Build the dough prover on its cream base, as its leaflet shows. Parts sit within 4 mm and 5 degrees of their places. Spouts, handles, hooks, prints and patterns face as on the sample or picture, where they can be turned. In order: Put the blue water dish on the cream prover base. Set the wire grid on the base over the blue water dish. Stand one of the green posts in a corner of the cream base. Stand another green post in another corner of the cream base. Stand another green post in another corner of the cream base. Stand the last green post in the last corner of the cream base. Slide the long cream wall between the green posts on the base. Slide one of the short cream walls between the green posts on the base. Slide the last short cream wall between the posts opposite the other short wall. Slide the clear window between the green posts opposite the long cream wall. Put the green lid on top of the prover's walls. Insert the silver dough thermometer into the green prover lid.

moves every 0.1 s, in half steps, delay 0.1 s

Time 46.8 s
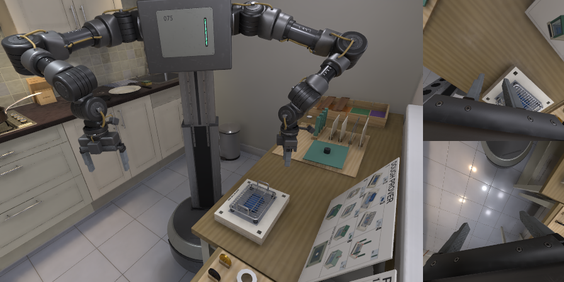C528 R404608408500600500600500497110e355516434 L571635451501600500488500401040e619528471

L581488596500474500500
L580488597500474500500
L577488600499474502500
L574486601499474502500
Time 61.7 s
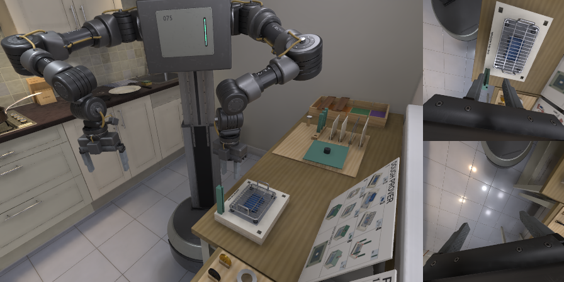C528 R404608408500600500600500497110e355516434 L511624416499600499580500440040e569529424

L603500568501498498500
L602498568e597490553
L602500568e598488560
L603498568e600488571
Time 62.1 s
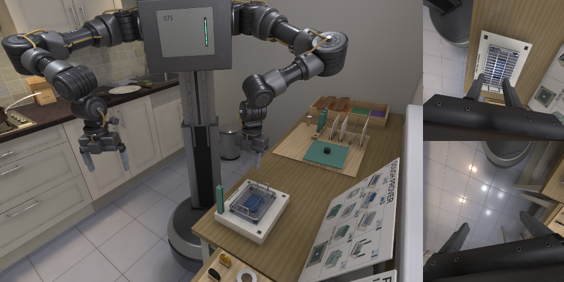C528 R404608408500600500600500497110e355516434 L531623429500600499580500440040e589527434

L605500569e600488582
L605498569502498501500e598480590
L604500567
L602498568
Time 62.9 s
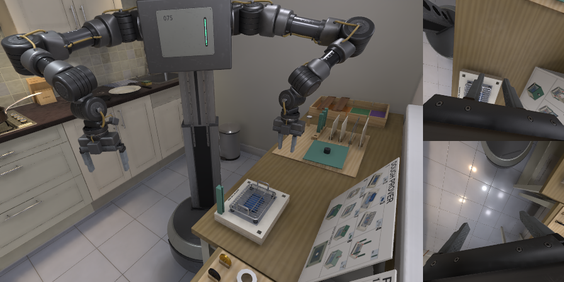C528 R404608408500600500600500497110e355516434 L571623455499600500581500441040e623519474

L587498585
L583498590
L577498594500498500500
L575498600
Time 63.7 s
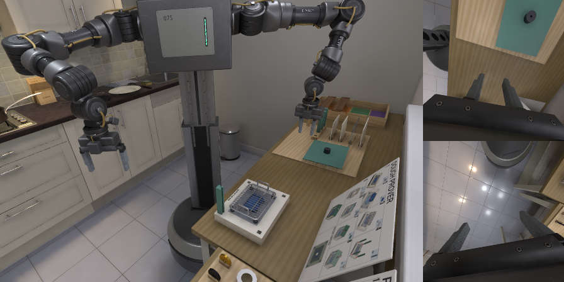C528 R404608408500600500600500497110e355517434 L602623491499600500582501443040e631500516

L567498603e488456573
L567500603e487460560
L567498603
L566498605501498498500
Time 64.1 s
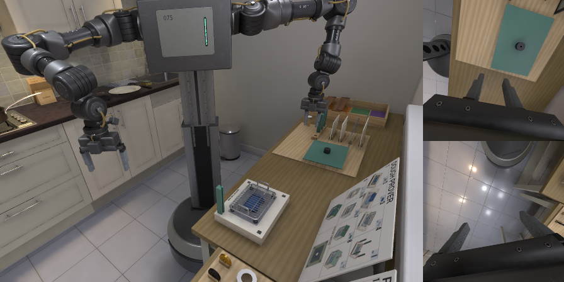C528 R404608408500600500600500497110e355516434 L616622510499600500582501443040e629493528

L567498603
L567498603e488486538
L568498601e486492544
L562496590e468502589
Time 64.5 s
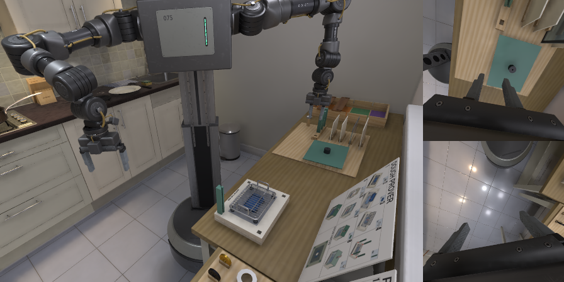C528 R404608408500600500600500497110e355516434 L629622530500600500583500444040e627489536

L553498579e453520619
L545498574500498500500e450528616
L549500584500498500500e455534590
L558498592e462538569
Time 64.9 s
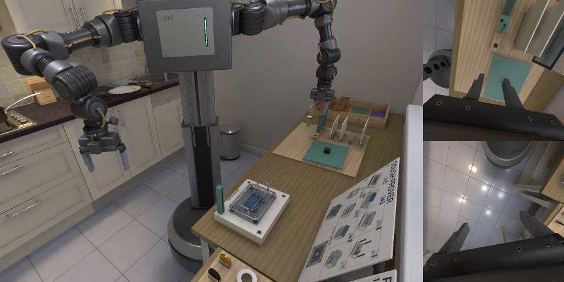C528 R404608408500600500600500497110e355516434 L639622545500600500583500444040e618494556

L562500594500498500500e463540560
L559504586e473550543
L545520567e478564530
L530536546e481572518
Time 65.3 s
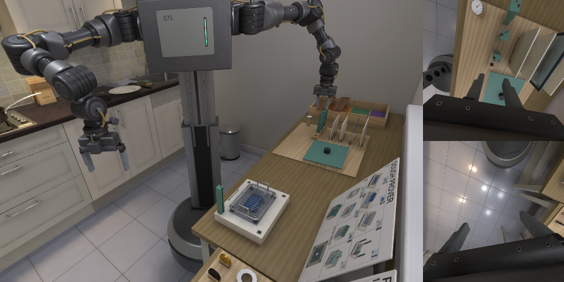C528 R404608408500600500600500497110e355516434 L651622563500600500584500445040e613503566

L514540519e484568513
L504534506e489552506
L501520498e495530502
L500508500
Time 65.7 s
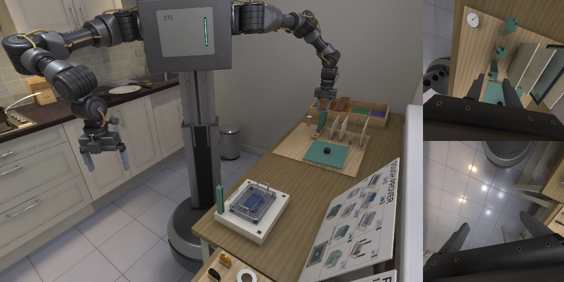C528 R404608408500600500600500497110e355516434 L654629567500600500584500445040e610514567

hold
hold
hold
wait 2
L500508500500494500500
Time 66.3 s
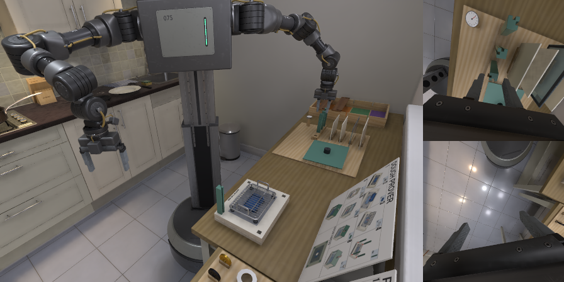C528 R404608408500600500600500497110e355516434 L654630566500600500584500445040e610514567

L500518500500492500500
L500536500501492498500
L500552500501494498500
L499562502
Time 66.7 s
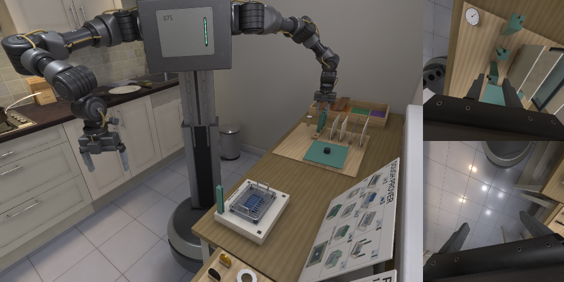C528 R404608408500600500600500497110e355516434 L654636567501600500586500449040e609522567

L500558500
L500544500
L500528500
hold
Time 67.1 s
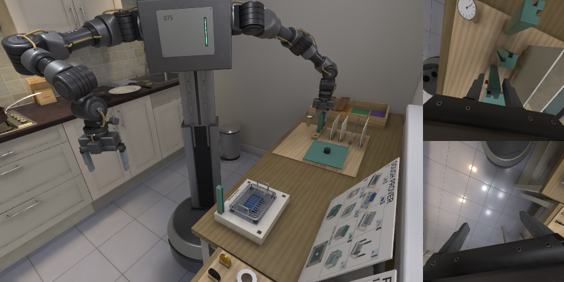C528 R404608408500600500600500497110e355516434 L654645567500600500587500450040e607533564

hold
L500500500
L500500500500500500469
hold
hold
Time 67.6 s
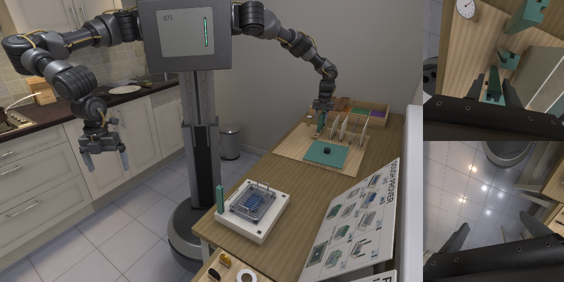C528 R404608408500600500600500497110e355516434 L654646567501600500586500450039e607534564

hold
hold
hold
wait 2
L500488500e494498508
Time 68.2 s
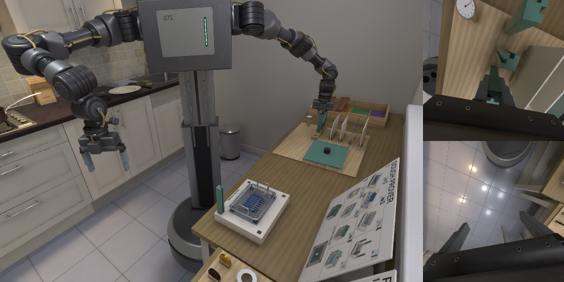C528 R404608408500600500600500497110e355516434 L654646567500600500586500450020e607534564

L498472499e489490521
L497452492e486472533
L494442482500504500500
L487450455497510501500
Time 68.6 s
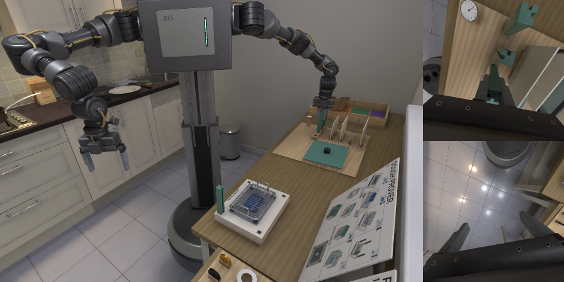C528 R404608408500600500600500497110e355516434 L653638565501600501586500449020e605530569

L478468430499514502500
L473484401500518500500
L469490384500520500500
L466492377500524500500
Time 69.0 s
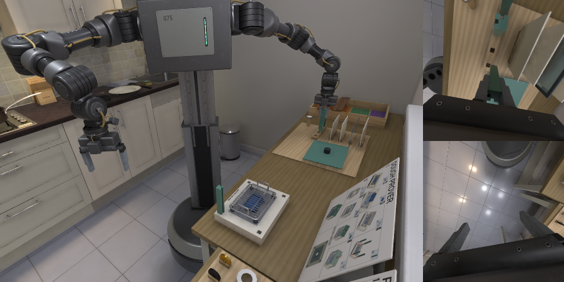C528 R404608408500600500600500497110e355516434 L648633549501600501580500440020e605525570

L464492376499524502500
L465492378499524502500e523514466
L464492380499522502500e526516459
L465494378498522499500
